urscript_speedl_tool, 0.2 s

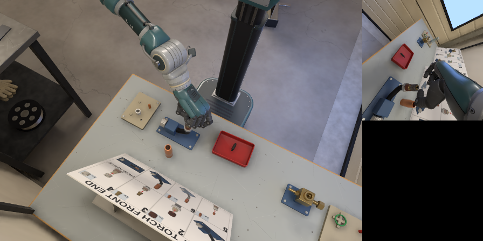R 27 702 316, -18 94 -29, 84 -1 -54, 21, tips 17 22 106, 17 72 108, 6 43 74, -10 40 66, -22 39 60. Camera 863, 0 91 42, 100 1 0

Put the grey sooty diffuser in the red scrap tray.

speedl(in_tool([0.011, -0.041, 0.070, 0.01, -0.01, 0.01]), a=5)
rq_move(197)
set_thumb([0.000, 0.000, 0.000])
set_index([0.000, 0.000, 0.000])
set_middle([0.000, 0.000, 0.000])
set_ring([0.000, 0.000, 0.000])
set_little([0.000, 0.000, 0.000])
